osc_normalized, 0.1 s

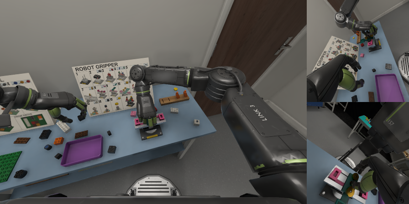R 376 17 951, -2 0 -100, -97 -26 1, 29, tips 15 25 124, 24 69 126, 6 69 125, -10 40 66, -21 39 59. L 338 307 1038, 1 0 -100, -64 77 0, 31, tips 15 -24 124, 24 -70 126, 6 -70 125, -10 -40 66, -21 -39 59. Base. Head 0 49. Camera 100 4 1401, 66 0 -75, 0 -100 0

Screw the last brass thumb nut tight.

[0.001, -0.002, 0.000, 0.000, 0.000, 0.000, 0.39, 0.000, 0.000, 0.000, 0.000, 0.000, 0.000, 0.000, 0.000, 0.000, 0.000, 0.000, 0.000, 0.000, 0.000, 0.000, -0.001, -0.002, 0.001, 0.000, 0.000, 0.000, 0.35, 0.000, 0.000, 0.000, 0.000, 0.000, 0.000, 0.000, 0.000, 0.000, 0.000, 0.000, 0.000, 0.000, 0.000, 0.000, 0.000, 0.000, 0.000, 0.000, 0.000]
